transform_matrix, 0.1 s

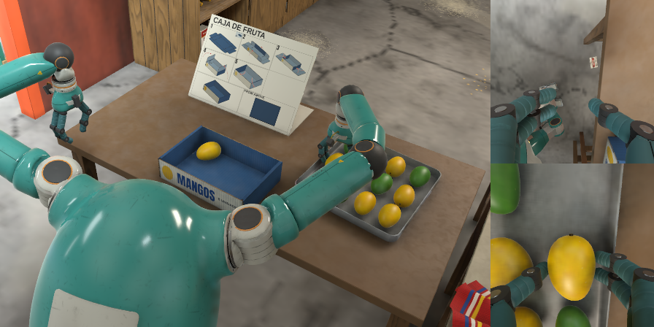R 633 -357 833, 0 1 -100, 32 95 1, 52, tips 0 -35 146, 12 34 147, -12 33 147. L 353 358 953, -1 0 -100, 95 -30 -1, 39, tips 0 29 145, 12 -27 146, -12 -27 146. Base. Camera -627 -400 1839, 74 19 -64, 29 -96 5
right matrix: -0.946 0.323 0.002 0.633 0.323 0.946 0.012 -0.357 0.002 0.013 -1.000 0.833; gripper: 0.052; thumb: 0.000 -0.035 0.146; index: 0.012 0.034 0.147; middle: -0.012 0.033 0.147
left matrix: 0.297 0.955 -0.008 0.353 0.955 -0.297 -0.004 0.358 -0.007 -0.006 -1.000 0.953; gripper: 0.039; thumb: 0.000 0.029 0.145; index: 0.012 -0.027 0.146; middle: -0.012 -0.027 0.146
base: 0.000 0.000 0.000

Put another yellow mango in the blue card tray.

right matrix: -0.949 0.317 0.001 0.633 0.317 0.948 0.013 -0.357 0.003 0.013 -1.000 0.832; gripper: 0.035; thumb: 0.000 -0.036 0.146; index: 0.012 0.033 0.147; middle: -0.012 0.026 0.147
left matrix: 0.295 0.955 -0.006 0.353 0.955 -0.295 -0.004 0.358 -0.006 -0.005 -1.000 0.953; thumb: 0.000 0.028 0.145; index: 0.012 -0.027 0.147; middle: -0.012 -0.027 0.147
